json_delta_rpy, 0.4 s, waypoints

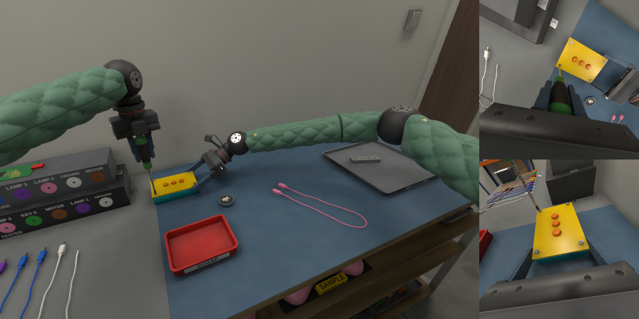R 912 26 33, 13 87 -47, 99 -15 0, 100. L 884 158 186, -1 0 -100, 8 -100 0, 29. Base. Camera 267 210 487, 74 -44 -51, -53 -85 -4

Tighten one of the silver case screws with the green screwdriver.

{"right": {"position": {"x": 0.1, "y": 0.3, "z": -1.1}, "rotation": {"roll": 0.1, "pitch": -0.1, "yaw": 0.0}, "grip": 0.80}, "left": {"position": {"x": 3.9, "y": -6.1, "z": 0.2}, "rotation": {"roll": 0.1, "pitch": -0.1, "yaw": 53.3}, "grip": 0.09}}
